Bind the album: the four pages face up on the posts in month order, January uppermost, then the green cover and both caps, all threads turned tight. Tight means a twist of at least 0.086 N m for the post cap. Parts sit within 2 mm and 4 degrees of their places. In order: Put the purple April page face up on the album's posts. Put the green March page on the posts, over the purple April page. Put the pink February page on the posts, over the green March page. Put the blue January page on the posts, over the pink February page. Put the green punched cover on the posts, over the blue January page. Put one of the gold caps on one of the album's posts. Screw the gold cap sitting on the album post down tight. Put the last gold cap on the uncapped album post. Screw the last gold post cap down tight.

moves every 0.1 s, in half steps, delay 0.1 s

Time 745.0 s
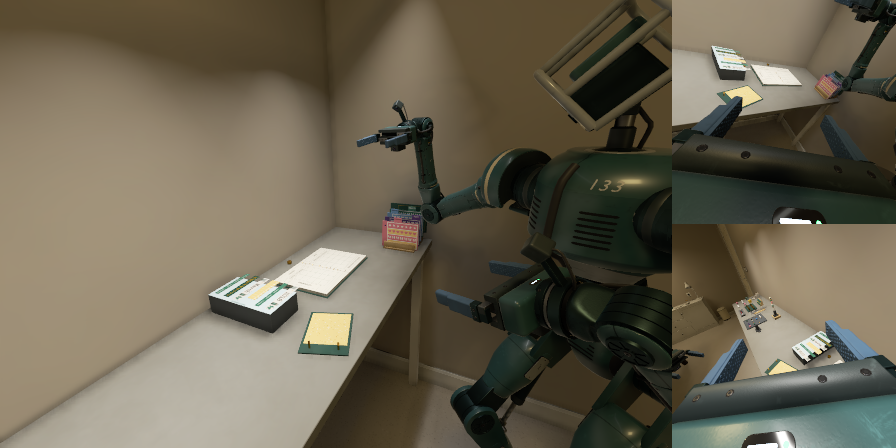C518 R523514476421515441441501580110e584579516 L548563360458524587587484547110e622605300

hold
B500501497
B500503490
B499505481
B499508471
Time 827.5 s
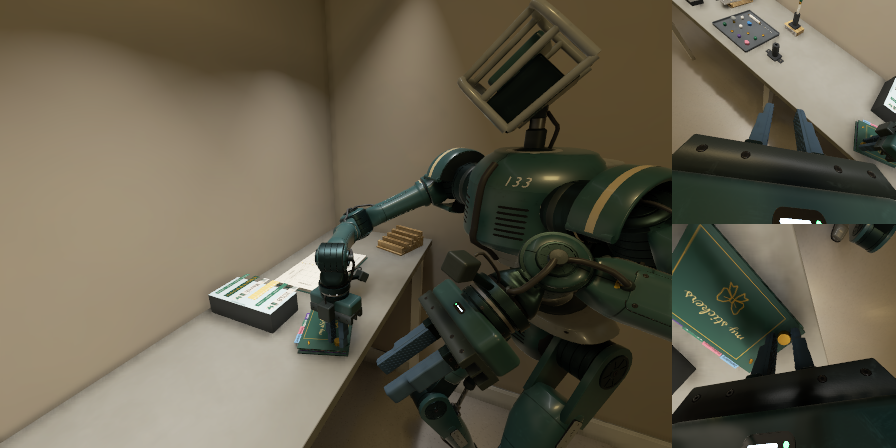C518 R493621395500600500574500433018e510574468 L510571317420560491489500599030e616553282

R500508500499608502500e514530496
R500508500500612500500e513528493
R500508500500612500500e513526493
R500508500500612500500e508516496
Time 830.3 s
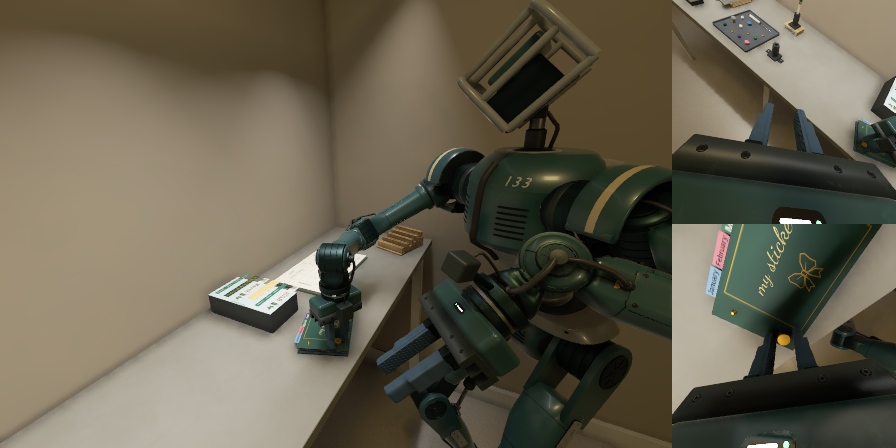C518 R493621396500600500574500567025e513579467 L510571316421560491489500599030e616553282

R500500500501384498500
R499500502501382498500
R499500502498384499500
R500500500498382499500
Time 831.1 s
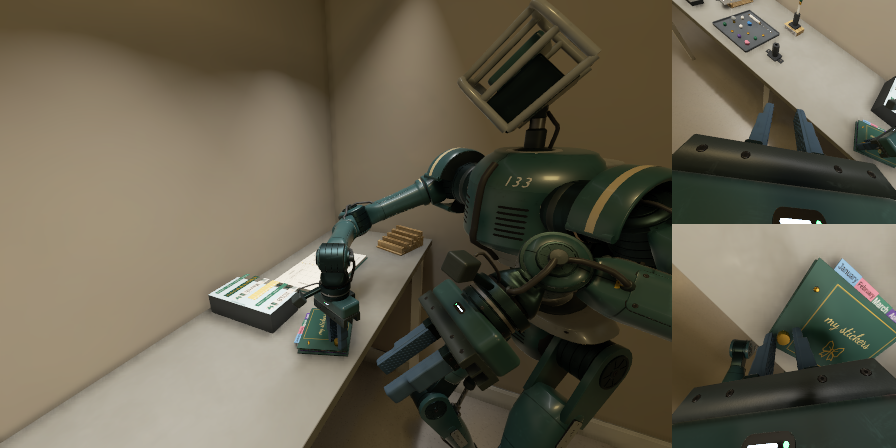C518 R493621396500600500423500564025e508569469 L510571317420560491489500599030e616553282

R500500500498384499500
R499500502498384499500
R499500502500382500500
R500500500500384500500e497492500
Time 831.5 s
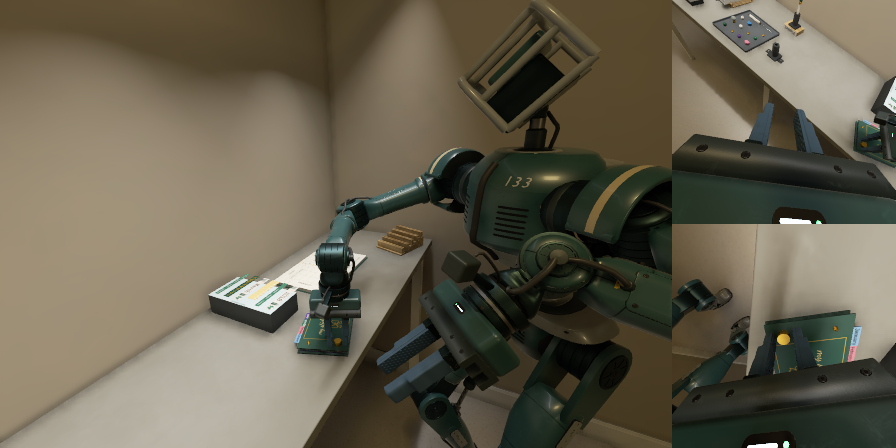C518 R493621396500600500401500484025e507565469 L510571317421560491489500599030e616553282

R501500498501382498500
R502500501501384498500
R500500500498384499500
R500500500498384499500
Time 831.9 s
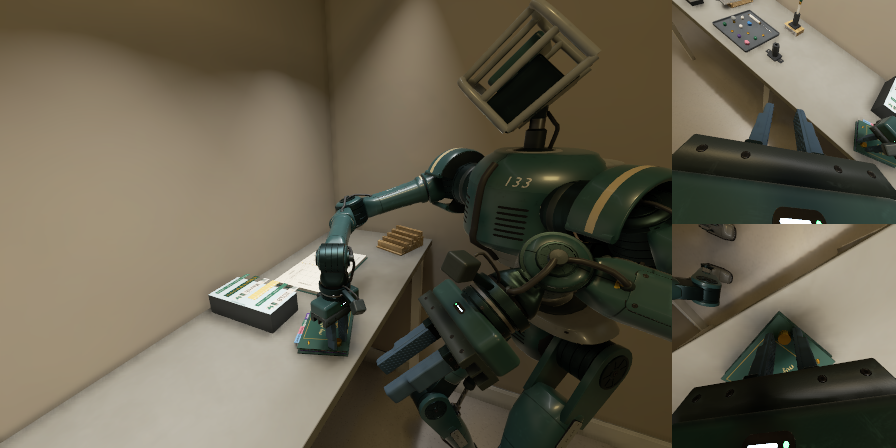C518 R493621396500600500448500415025e506563470 L510571316421560491489500599030e616553282

R500500500500384500500
R500500500500382500500
R500500500501384498500
R500500500501386498500
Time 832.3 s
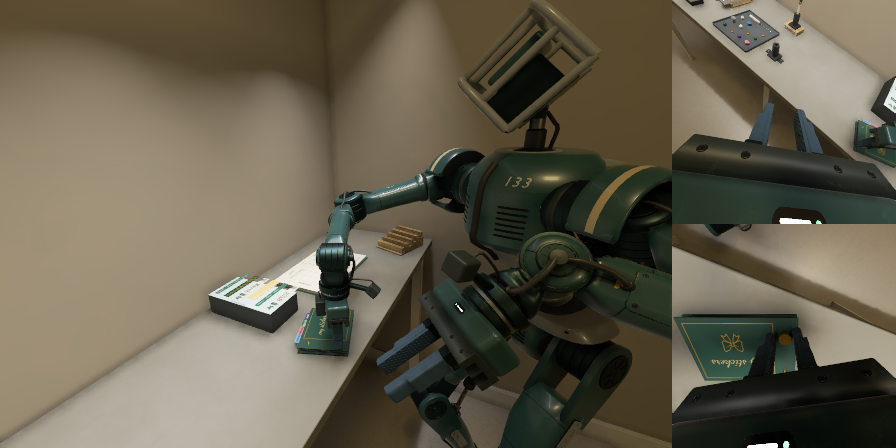C518 R493621396500600500530500405025e505560469 L510571317420560491489500599030e616553282

R500500500500398500500
R500500500500414500500
R500500500500450500500
hold
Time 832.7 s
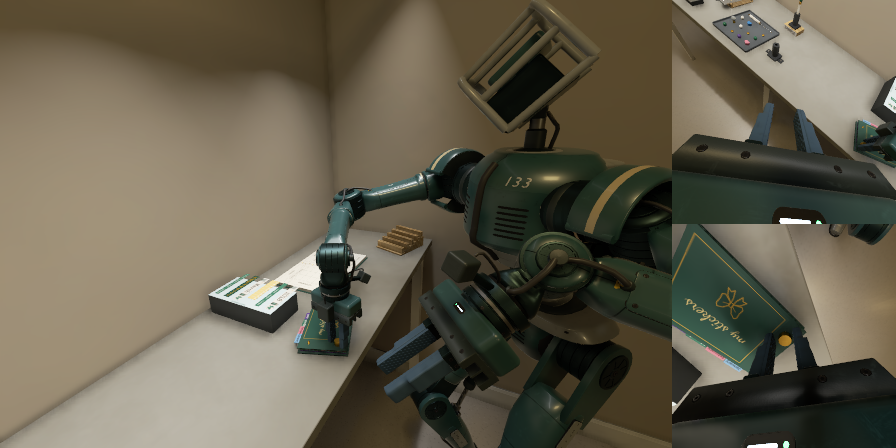C518 R493621396500600500584500445025e505558469 L510571317420560491489500599030e616553282

hold
hold
R500500500500516500475
R500502500500536500500
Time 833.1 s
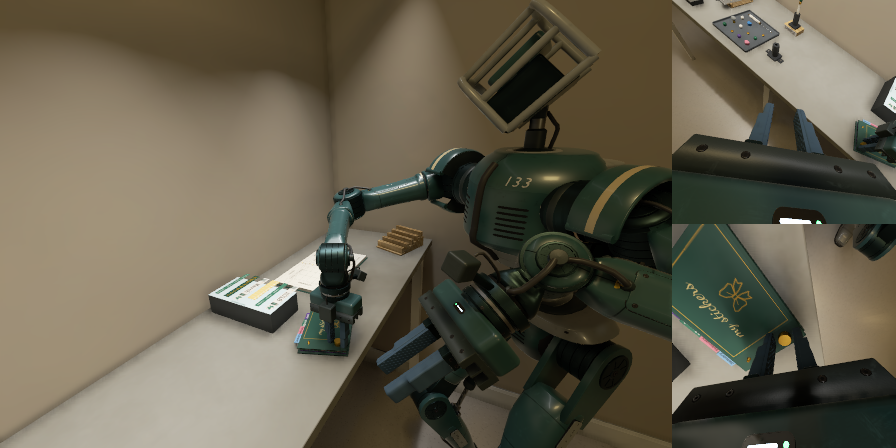C518 R493621396500600500585500447025e505558469 L510571317421560491489500599030e616553282

R500504500500568500500
R500508500500596500500
R500508500500610500500
R499508502500614500500
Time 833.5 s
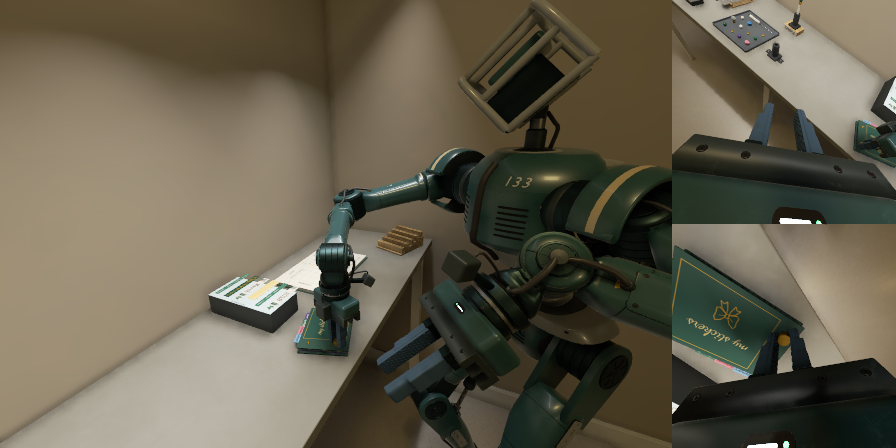C518 R493621395500600500544500410017e505560469 L510571317420560491489500599030e616553282

R499508502500612500500
R499508502500612500500
R499508502502612501500
R499508502502612501500
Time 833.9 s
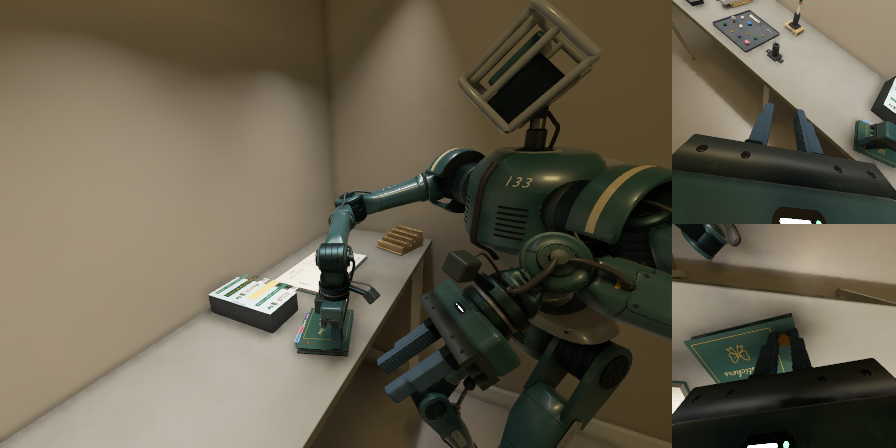C518 R493621395500600500464500407017e506563469 L510571316420560491489500599030e616553282

R500508503500612500500e507524501
R500508503500614500500
R500508503500614500500
R500508503502614501500
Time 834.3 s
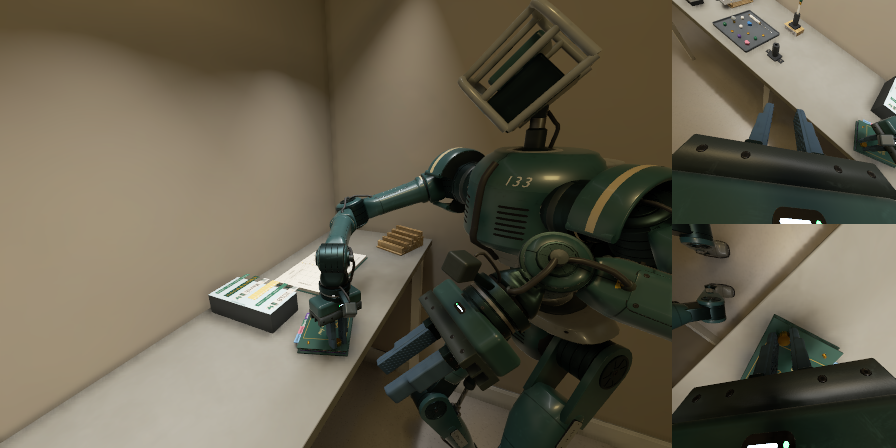C518 R493621395500600499407500462017e507566469 L510571316420560491489500599030e616553282

R500508503500614500500
R502508504500614500500
R502508504501612498500
R503508503501612498500
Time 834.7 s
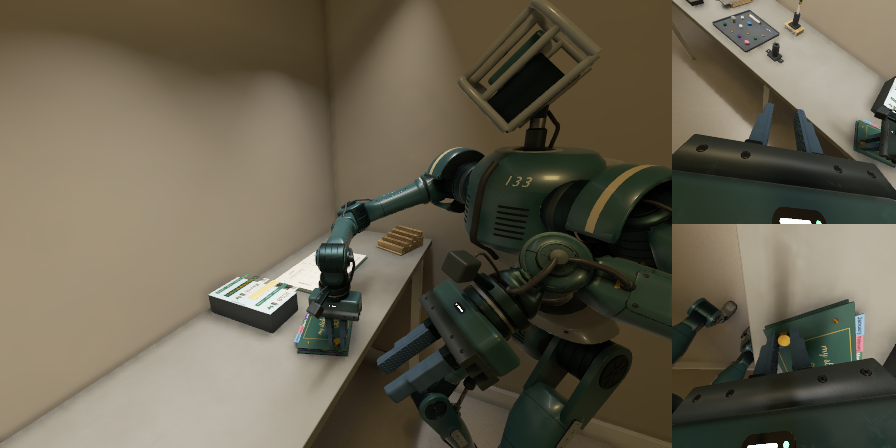C518 R493621395500600499410500543017e508570469 L510571316420560491489500599030e616553282

R502508501501612498500
R502508501501614498500
R502508501500614500500
R503508500500612500500
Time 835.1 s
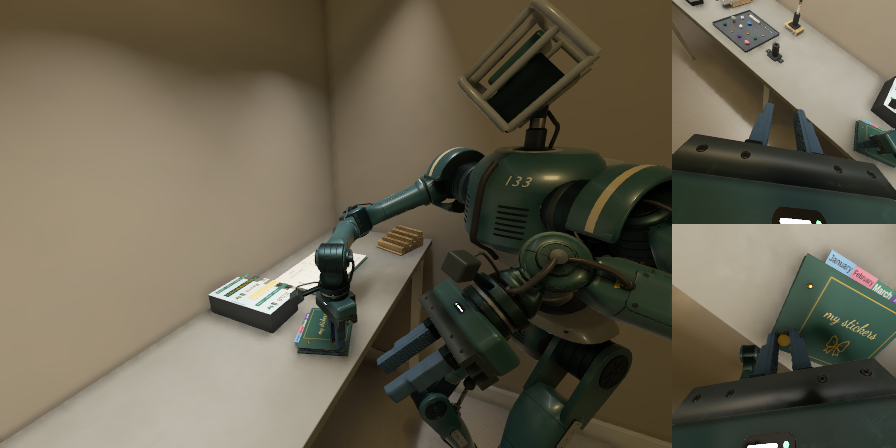C518 R493621396500600500471500596017e510574469 L510571317420560491489500599030e616553282

R503506500500612500500
R503506500501608498500
R503506500501582498500
R503506500500554500500
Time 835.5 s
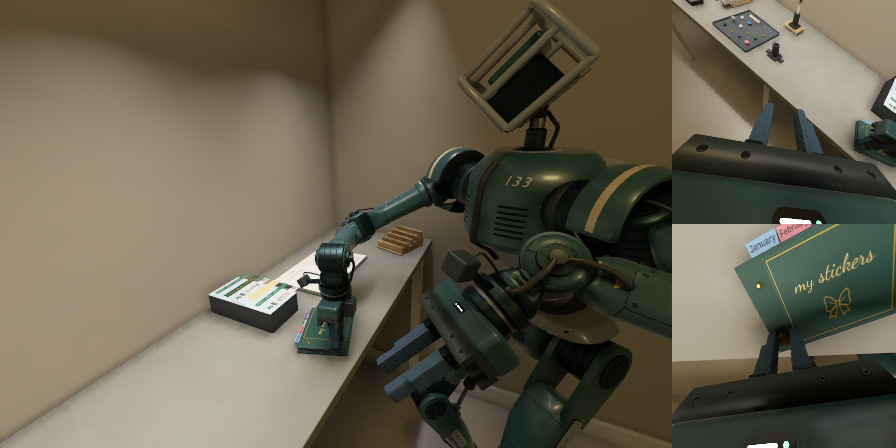C518 R493621396500600500547500588017e512578468 L510571317421560491489500599030e616553282

R503506497500540500500
R503506497500538500500
R501506498500536500500
R501506498498538499500e508518496
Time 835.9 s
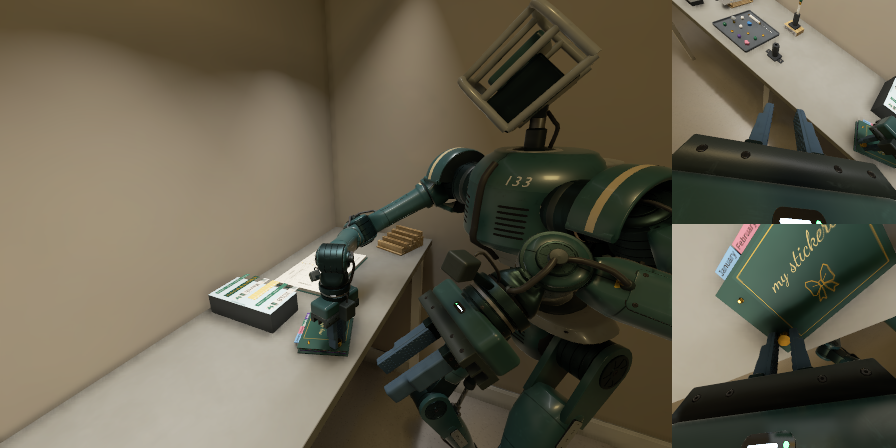C518 R493621396500600500574500567017e513579467 L510571317420560491489500599030e616553282

R501502498498546499500
R501500498500546500510
R501498498500502500508
R501498498500448500500
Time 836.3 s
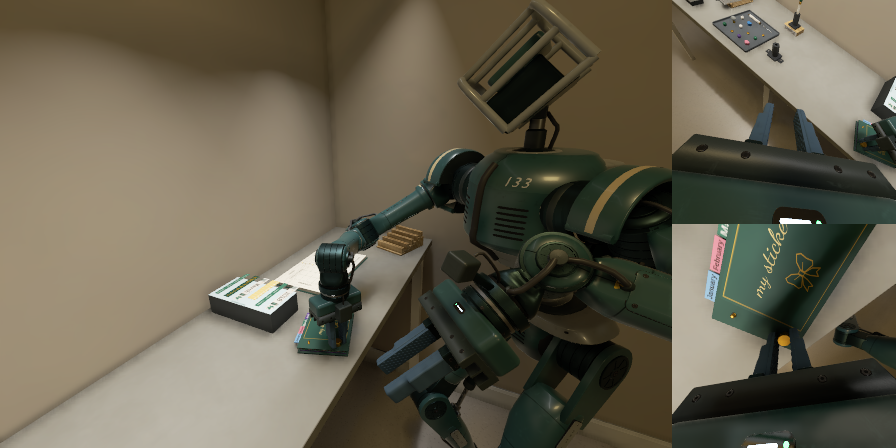C518 R493621396500600500588500547022e514581466 L510571317421560491489500599030e616553282

R500498500500410500500
R499500502500392500500
R500500500501384498500
R500500500501386498500
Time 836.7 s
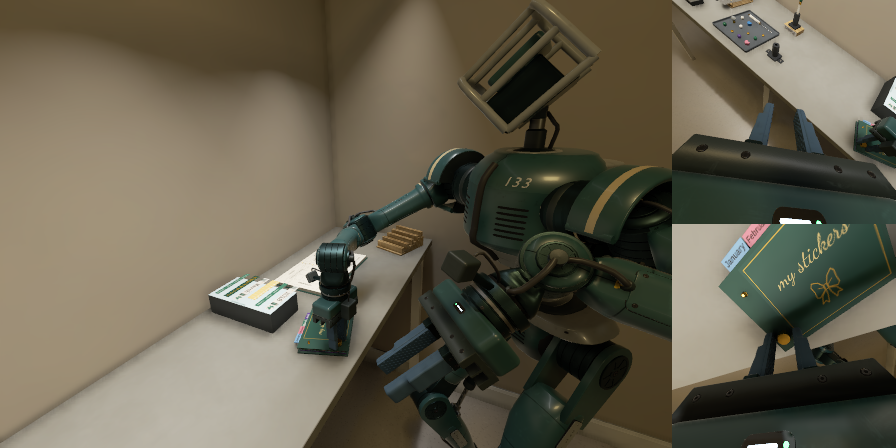C518 R493621396500600500530500595025e511576468 L510571317420560491489500599030e616553282

R500500500498384499500
R499500502498384499500
R500500500500382500500
R500500500500384500500
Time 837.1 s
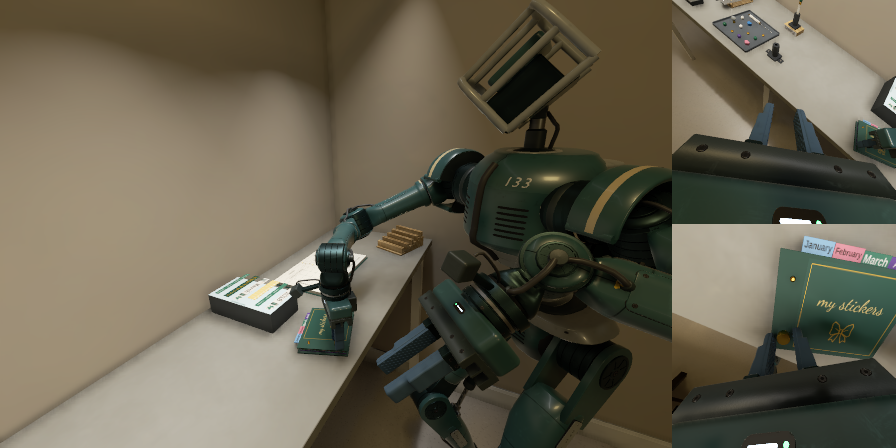C518 R493621396500600500457500590025e509572469 L510571317420560491489500599030e616553282

R500500500500384500500
R499500502501384498500
R499500502501382498500
R500500500498384499500e497490503
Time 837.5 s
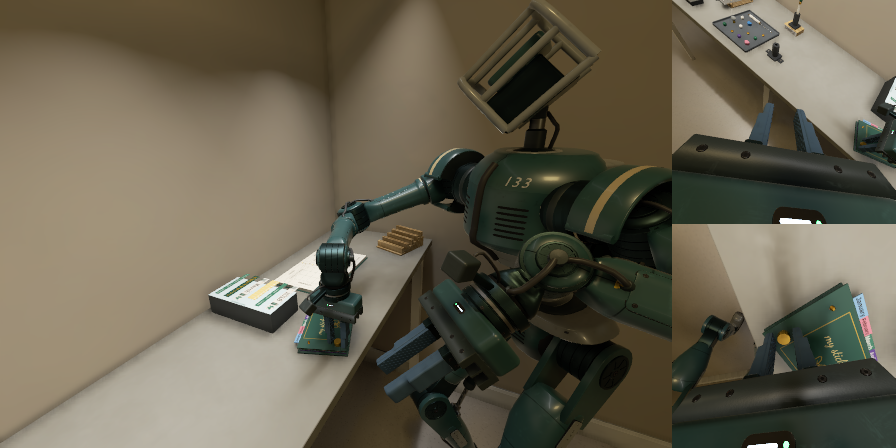C518 R493621396500600501404500526025e507567469 L510571317421560491489500599030e616553282

R500500500498384499500
R502500501500384500500
R500500500500382500500
R500500500501384498500
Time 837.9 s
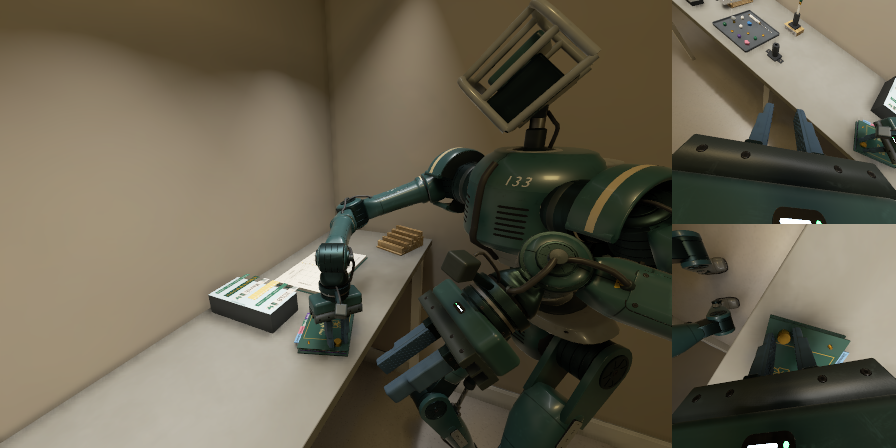C518 R493621396500600500417500444025e506564470 L510571317421560491489500599030e616553282

R500500500501384498500
R500500500498384499500
R500500500498382499500
R500500500500384500500
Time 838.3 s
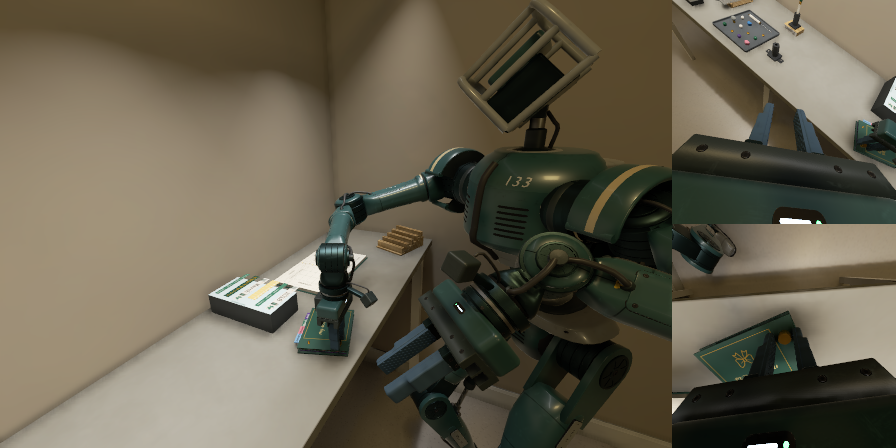C518 R493621396500600500488500401025e506561470 L510571316421560491489500599030e616553282

R500500500500384500500
R500500500501386498500
R500500500501400498500
R500500500500416500500
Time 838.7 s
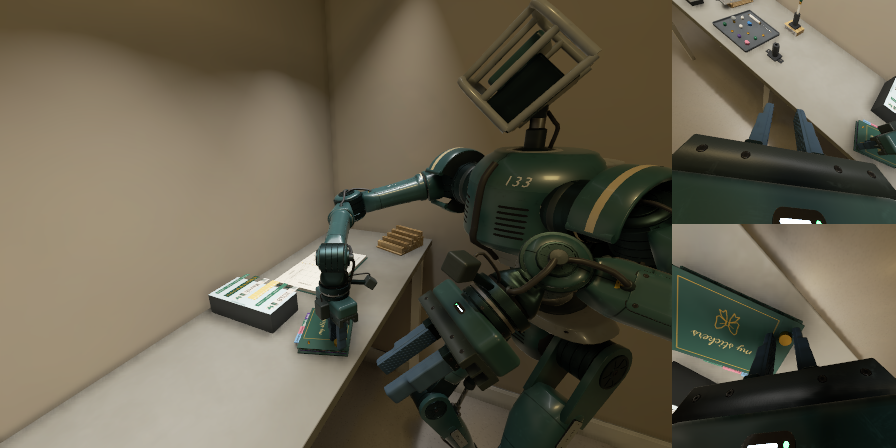C518 R493621396500600500566500425025e505559469 L510571317421560491489500599030e616553282

R500500500500450500500
hold
hold
hold
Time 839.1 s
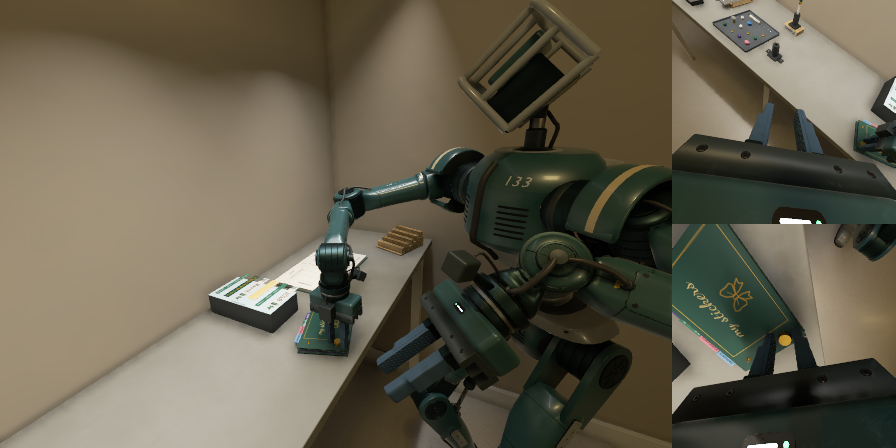C518 R493621396500600500585500448025e505558469 L510571317421560491489500599030e616553282

R500500500500516500475
R500500500500536500500
R500504500500568500500
R500508500500596500500
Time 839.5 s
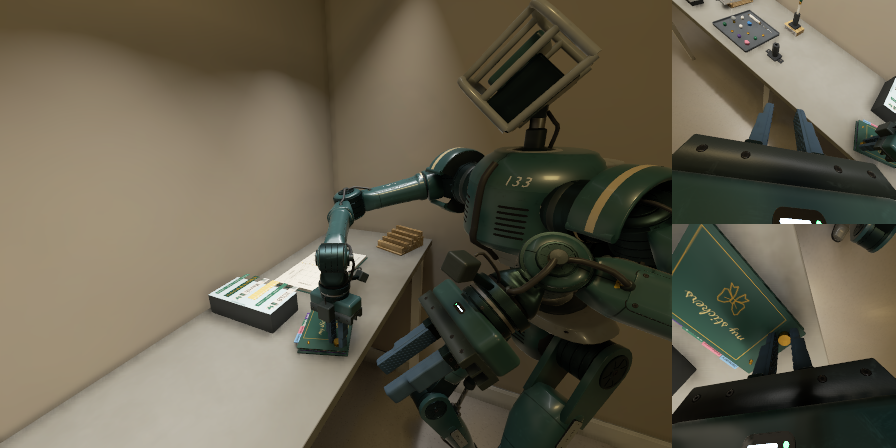C518 R493621396500600500575500433017e505559469 L510571317420560491489500599030e616553282

R500508500499610502500
R500508500500606500500e505520504
R499508502500582500500e504520501
R499508502500554500500
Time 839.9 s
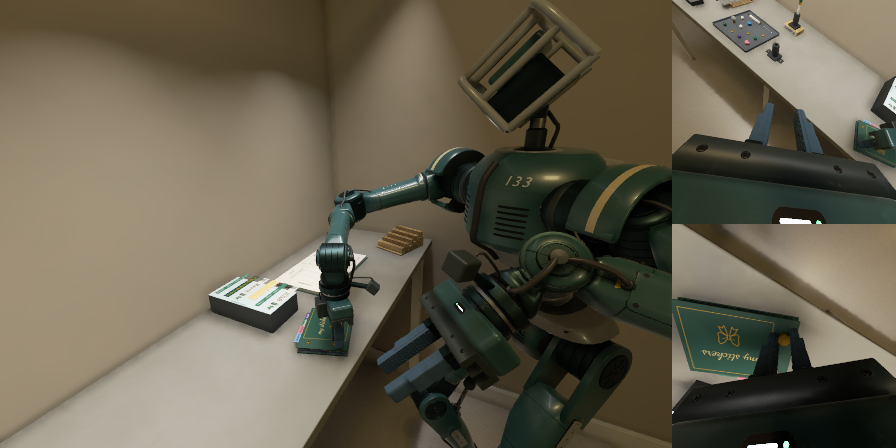C518 R493621395500600500508500400017e506562469 L510571317420560491489500599030e616553282

R499508502500540500500
R499508502500538500500
R500508503502538501500
R500508503502542501500
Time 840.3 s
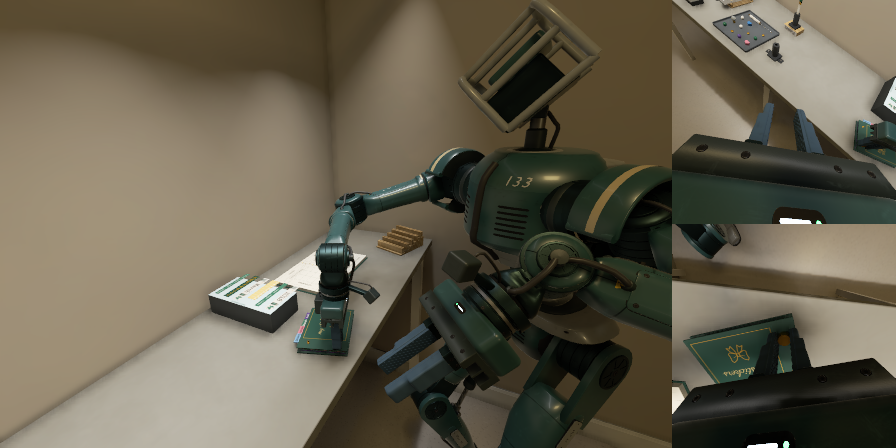C518 R493621395500600499478499403017e506563469 L510571317420560491489500599030e616553282

R500508503500568500500
R500508503500596500500
R500508503501610498500
R500508503501606498500
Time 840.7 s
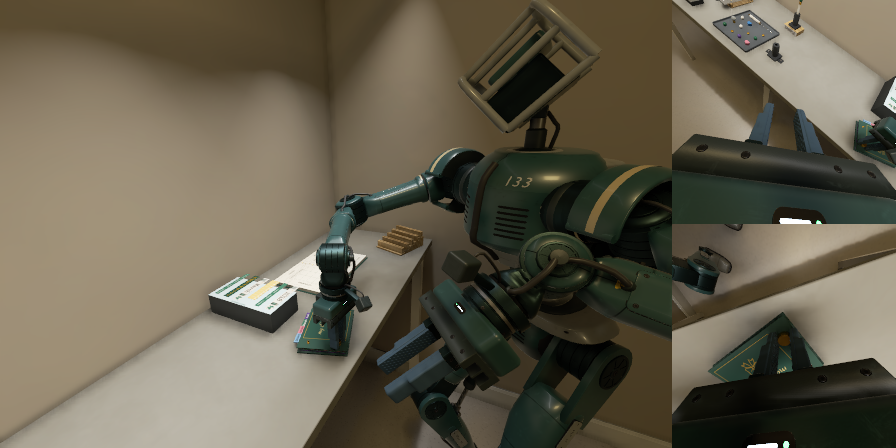C518 R493621395500600499429499429017e507565469 L510571316420560491489500599030e616553282

R500508503500580500500
R502508504502556501500
R502508504501540498500
R502508504501538498500
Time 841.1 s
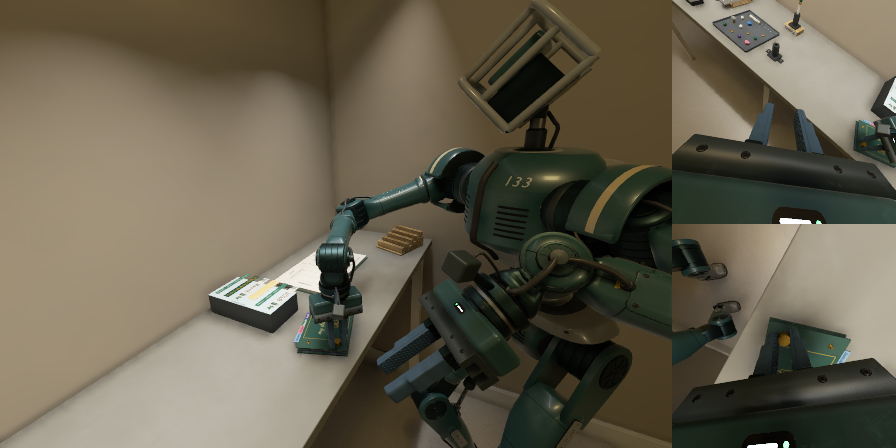C518 R493621395499600499403499476017e507567469 L510571316420560491489500599030e616553282

R502508504501538498500
R502508504501542498500
R502508504501568498500
R502508504501596498500
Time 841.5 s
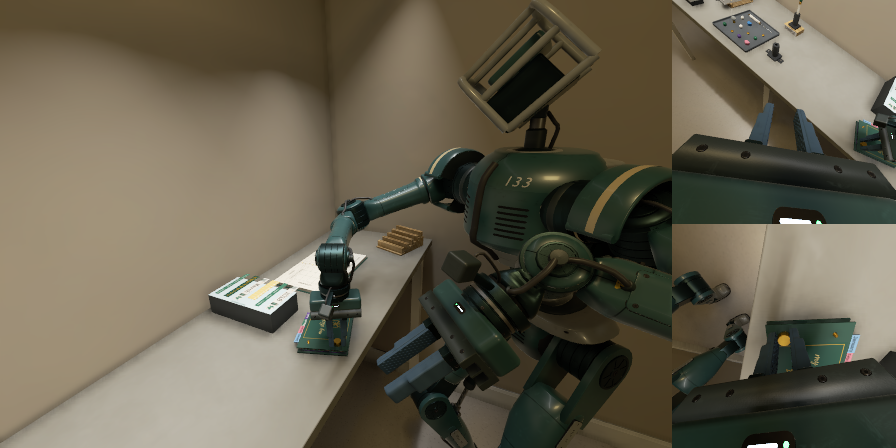C518 R493621395500600499400500507017e508568469 L510571316420560491489500599030e616553282

R503508503500608500500
R503508503502612501500
R503508503501610498500
R504508501501606498500
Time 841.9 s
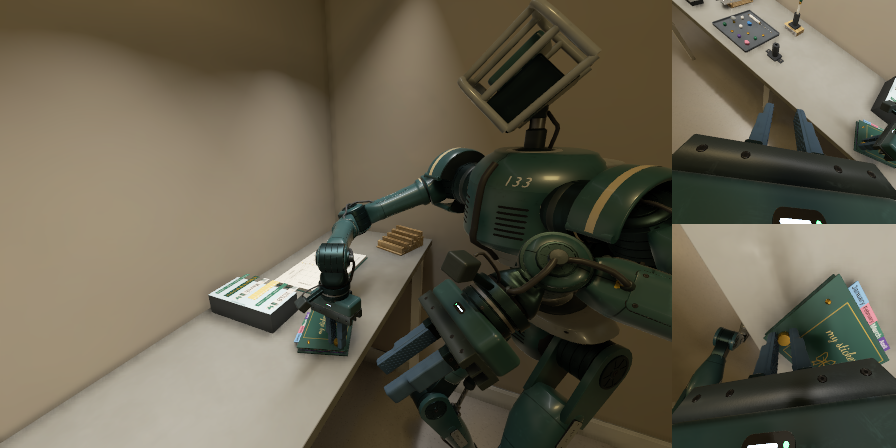C518 R493621395499600500434500575017e509572469 L510571317420560491489500599030e616553282

R503508500501584498500
R503506500501554498500
R503506500500540500500
R503506500500538500500
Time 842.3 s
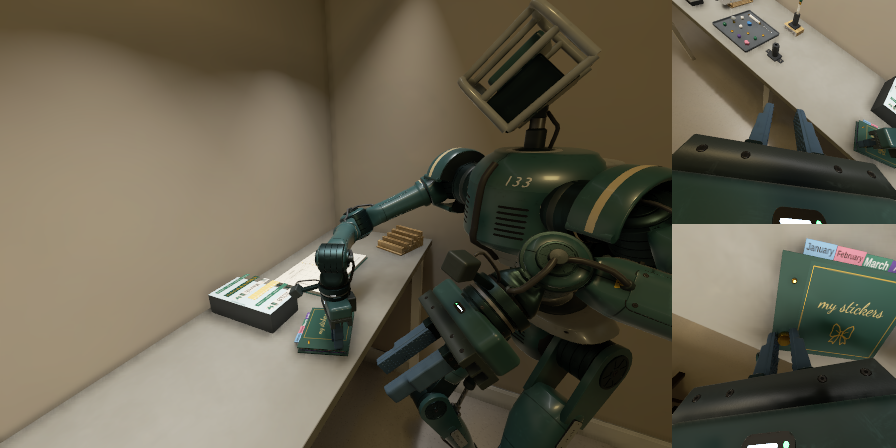C518 R493621396500600500483500599017e510574468 L510571317420560491489500599030e616553282

R503506500500536500500
R503506500500540500500
R503506500500568500500
R504506498498590499500
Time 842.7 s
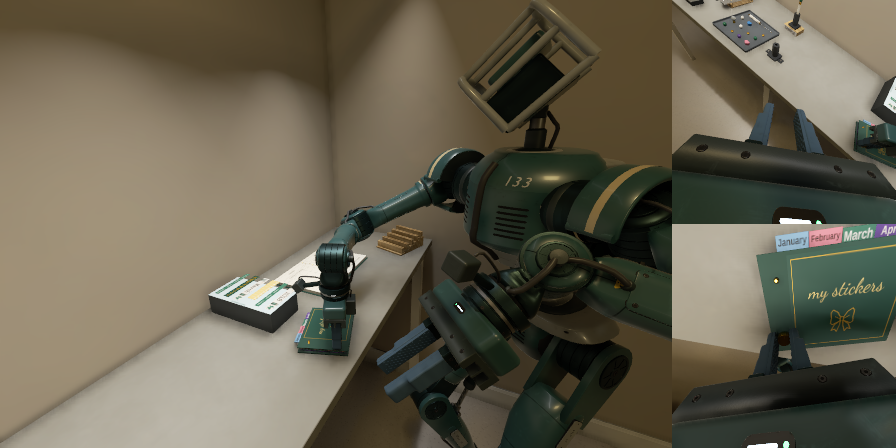C518 R493621396499600500515500599017e511576468 L510571317420560491489500599030e616553282

R503506497498578499500e512526494
R503506497500554500500
R501506498500540500500
R501506498500536500500
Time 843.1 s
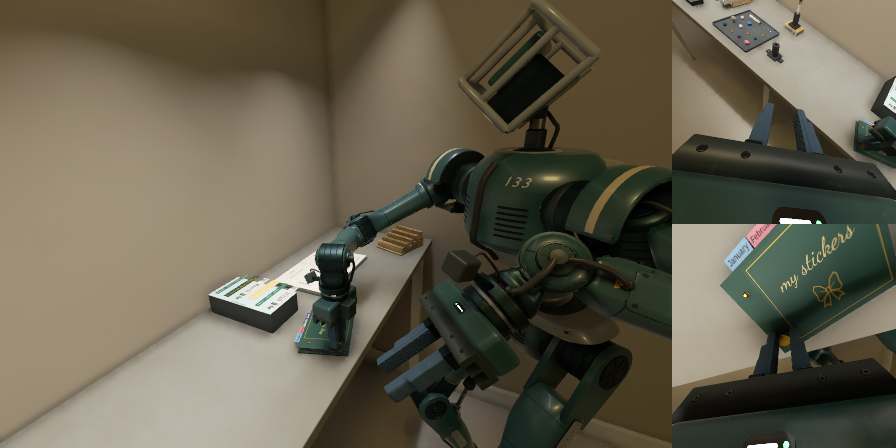C518 R493621396500600500561500579017e512579467 L510571317420560491489500599030e616553282

R501506498500538500500
R501506498498540499500
R501502498498546499500
R501498498500546500510
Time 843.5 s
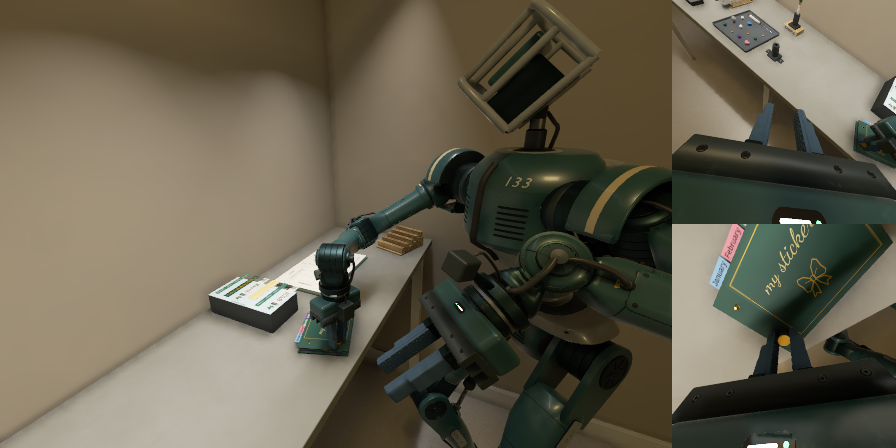C518 R493621396500600500581500558017e513581467 L510571317420560491489500599030e616553282

R501498498500502500508
R501498498500448500500
R500500500500408500500
R497500500500392500500
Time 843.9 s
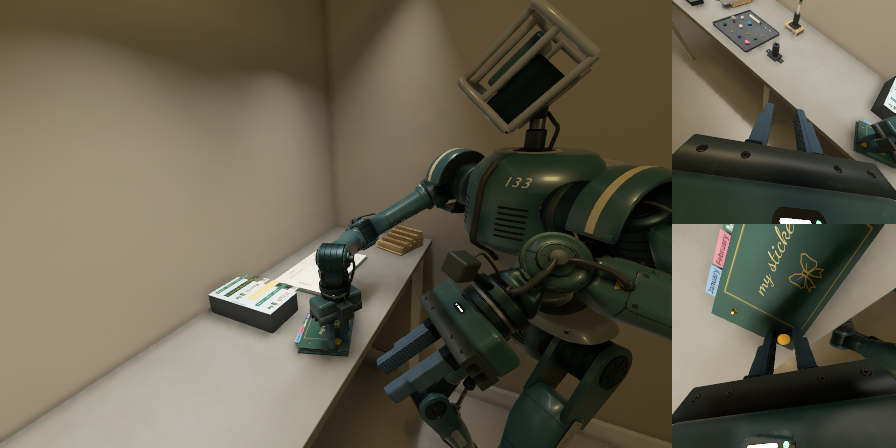C518 R493621395500600500573500568025e512579467 L510571317421560491489500599030e616553282

R499500502500386500500
R499498502501384498500
R500500500500384497500
R500500500498384499500
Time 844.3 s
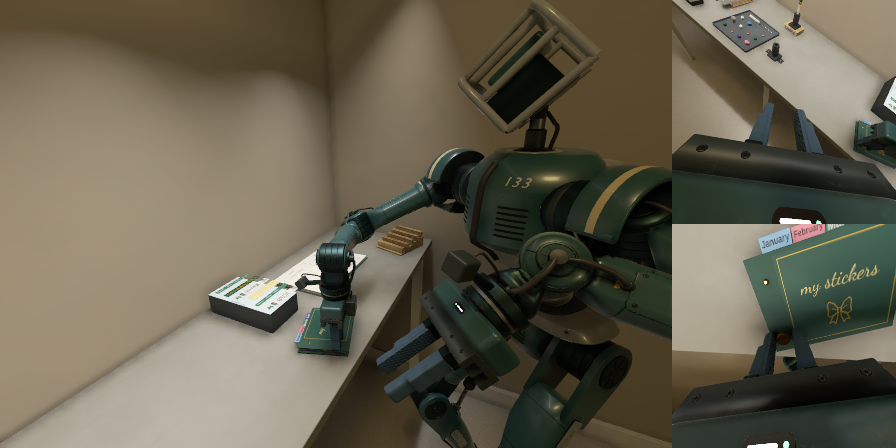C518 R493621396500600500498500600025e510574468 L510571317420560491489500599030e616553282

R500500500500384500500
R500500500500384500500
R500500500500384500500
R500500500498384499500
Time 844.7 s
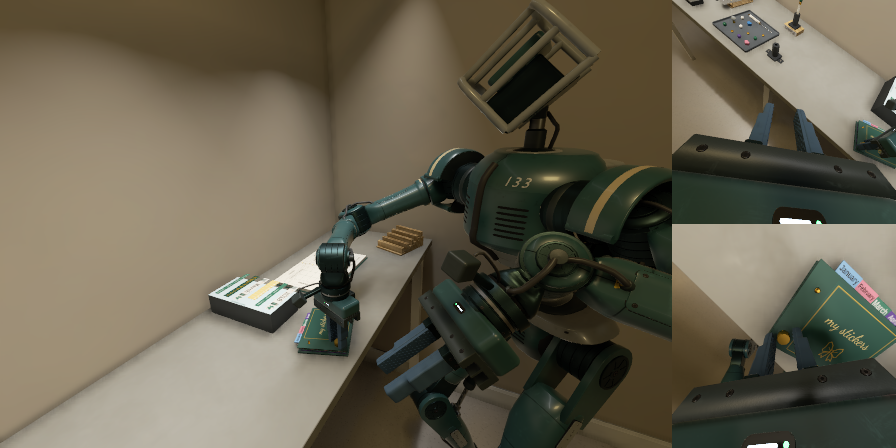C518 R493621396500600500423500564025e508569469 L510571316420560491489500599030e616553282

R500500500501384498500
R500500500501384498500e497490500
R500500500498386499500
R500502503498386499500
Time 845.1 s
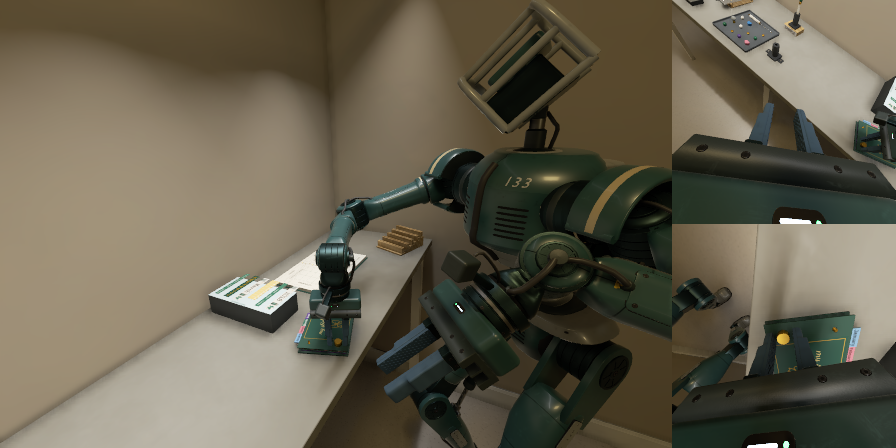C518 R493621395500600500401500484025e507567469 L510571316420560491489500599030e616553282

R500500500500382500500
R498500499500382500500
R500500500501382498500
R500500500500384500500
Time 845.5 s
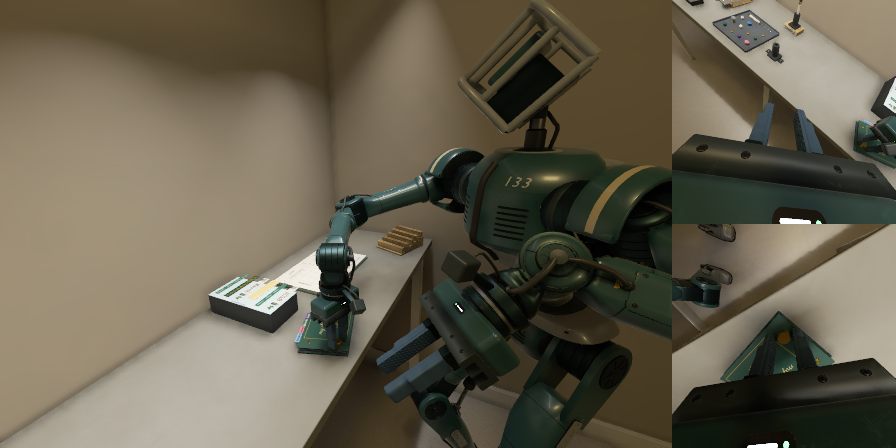C518 R493621396500600500448500415025e506563469 L510571316421560491489500599030e616553282

R500500500500384500500
R500500500501382498500
R500500500501382498500
R500500500498386499500
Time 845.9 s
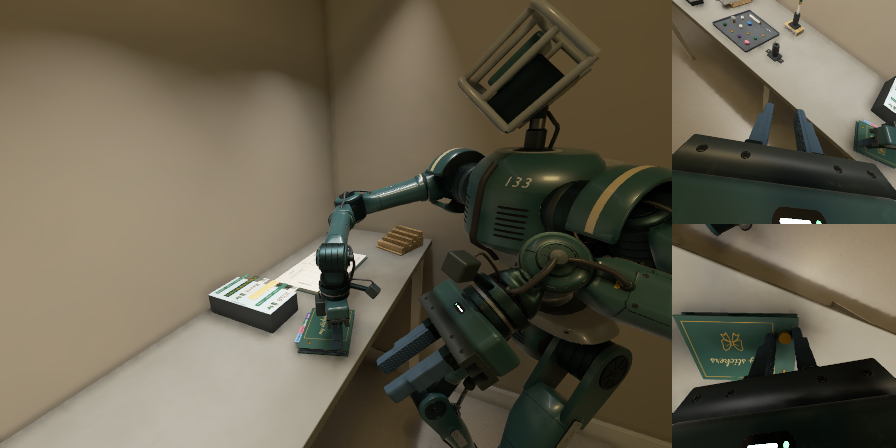C518 R493621396500600500530500405025e505560469 L510571317421560491489500599030e616553282

R500500500498398499500
R500500500500416500500
R500500500500450500500
hold
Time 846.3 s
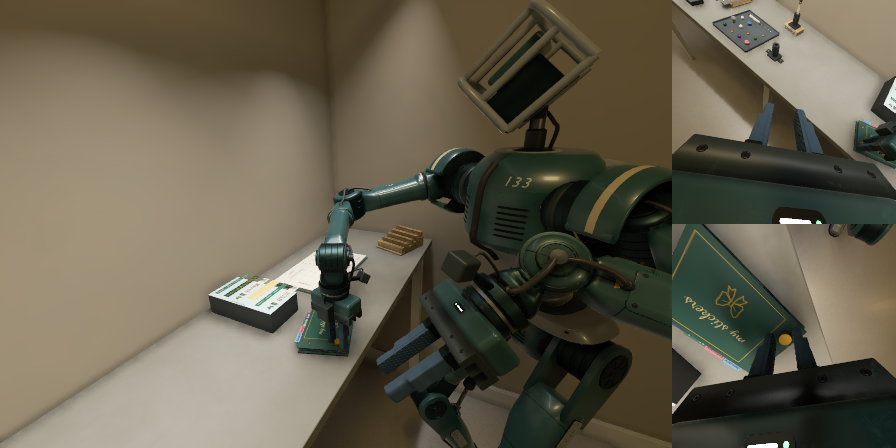C518 R493621395500600500584500445025e505558469 L510571317421560491489500599030e616553282

hold
hold
R500500500500516500475
R500500500500536500500
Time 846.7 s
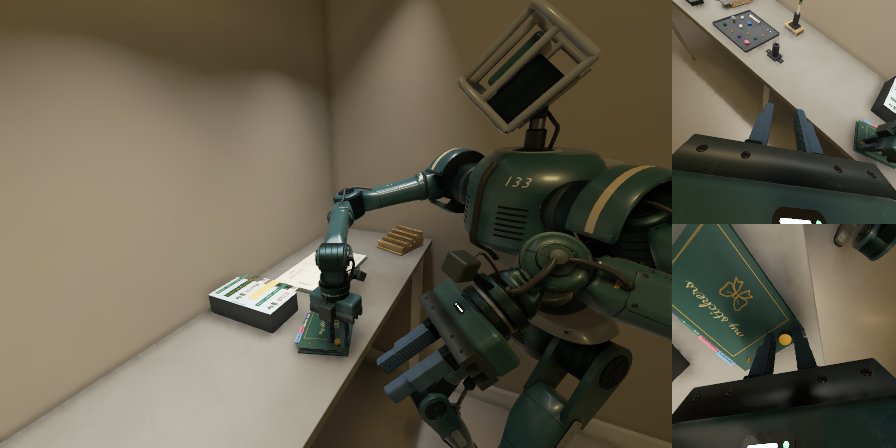C518 R493621396500600499585500447025e505558469 L510571317421560491489500599030e616553282

R500504500500568500500
R500508500502596501500
R500508500502608501500
R500508500500612500500
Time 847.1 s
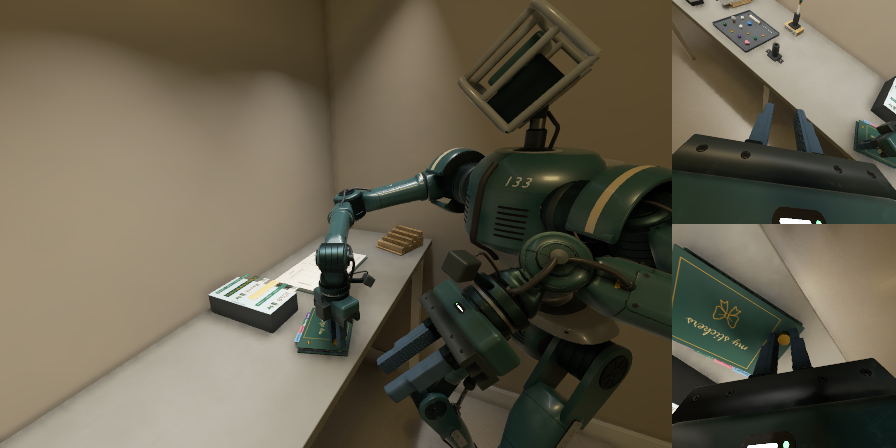C518 R493621395500600500544500410017e505560469 L510571317420560491489500599030e616553282

R500508500500614500500
R500508500500614500500
R499508502500614500500e506522502
R500508503500608500500e506522502
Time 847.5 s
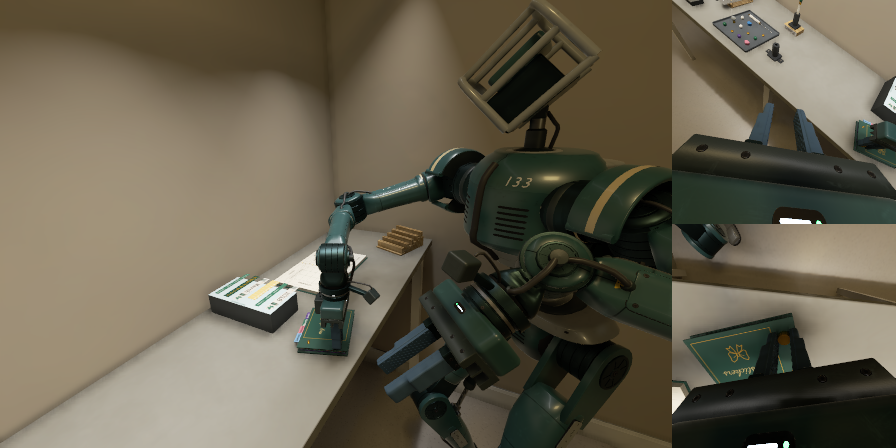C518 R493621395500600500464500407017e506563469 L510571317420560491489500599030e616553282

R500508503500582500500e504516501
R500508503500554500500e503512500
R500508503500540500500
R500508503500536500500
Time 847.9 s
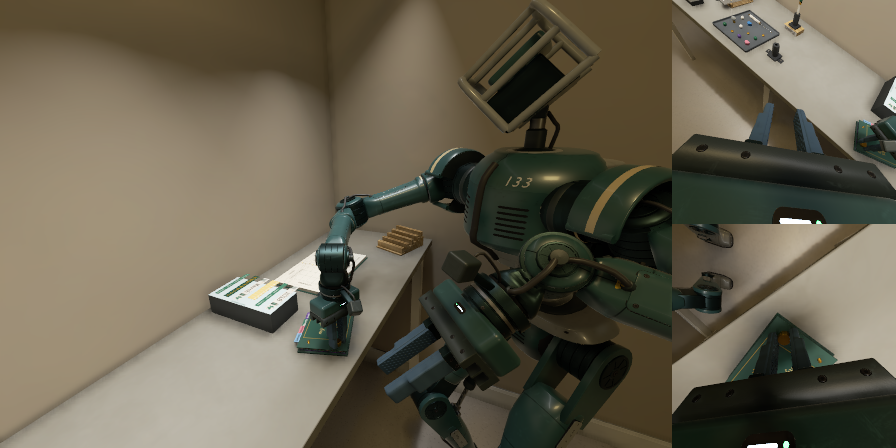C518 R493621395500600499421500439017e507565470 L510571316420560491489500599030e616553282

R500508503503538500500
R500508503503542500500
R502508501500568500500
R502508501500596500500
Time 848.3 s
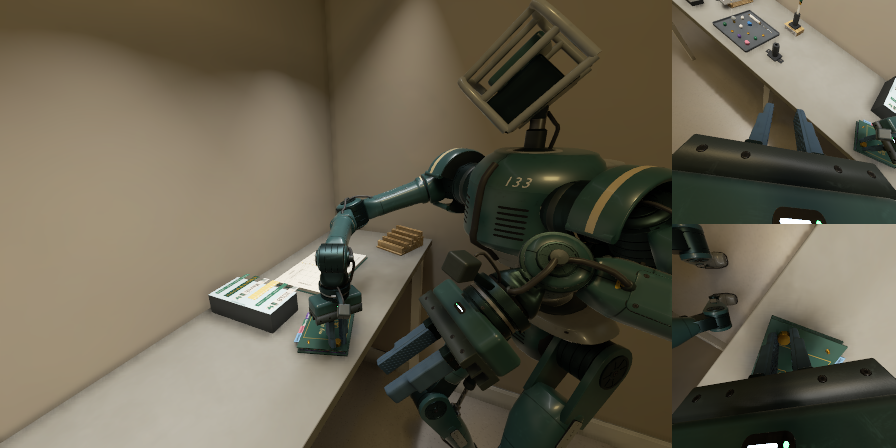C518 R493621395500600500406500466017e507567469 L510571316420560491489500599030e616553282

R502508501500608500500
R502508501501606498500
R502508501501582498500
R502508501500554500500
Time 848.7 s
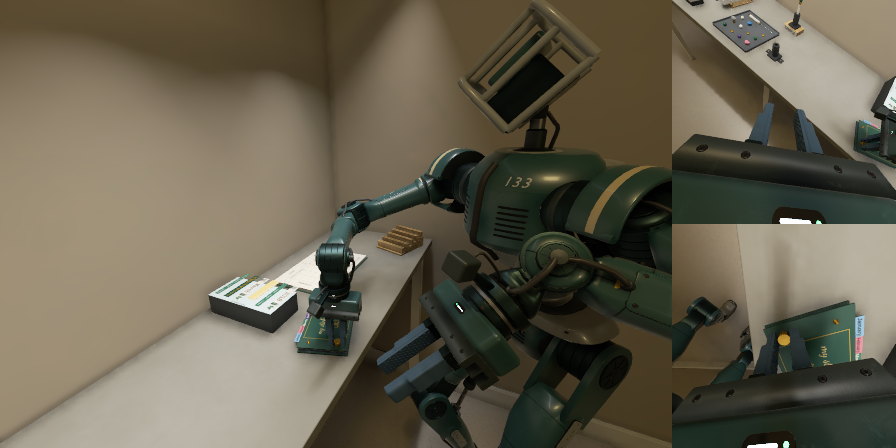C518 R493621395500600500408500540017e508569469 L510571317420560491489500599030e616553282

R502508501500540500500
R502506501501538498500
R502506501501538498500
R502506501500542500500
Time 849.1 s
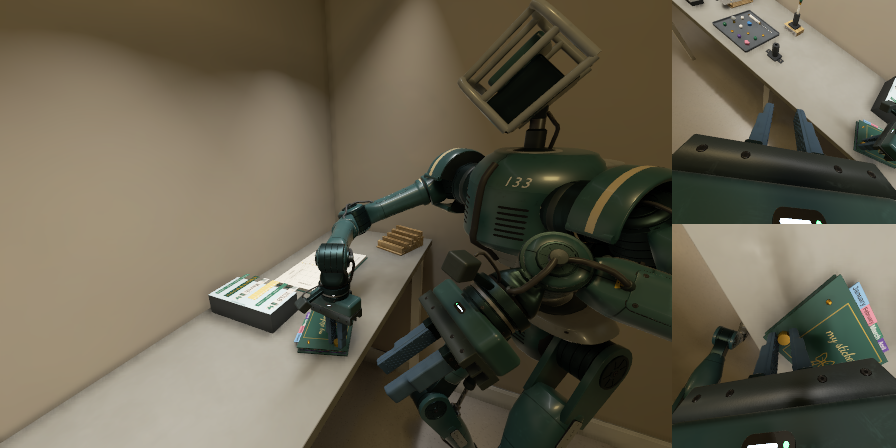C518 R493621395500600500425500566017e508571469 L510571317420560491489500599030e616553282

R502506501500566500500
R503506500500594500500
R503506500500610500500
R503506500500612500500
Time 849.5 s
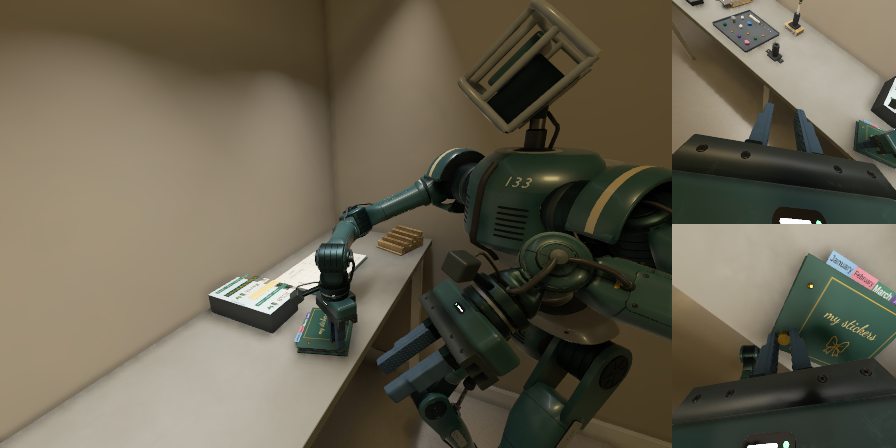C518 R493621396500600500471500596017e510574469 L510571317420560491489500599030e616553282

R503506500500612500500
R503506500500612500500e516532493
R503506500500612500500
R503506500498606499500
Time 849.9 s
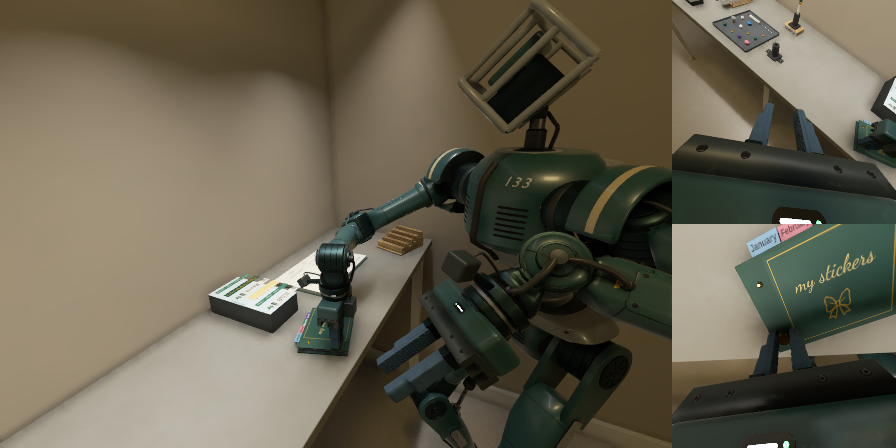C518 R493621396499600500550500587017e512579467 L510571317420560491489500599030e616553282

R501504498498576499500
R501504498500542500500
R501502498500524500500
R501500498500520500500
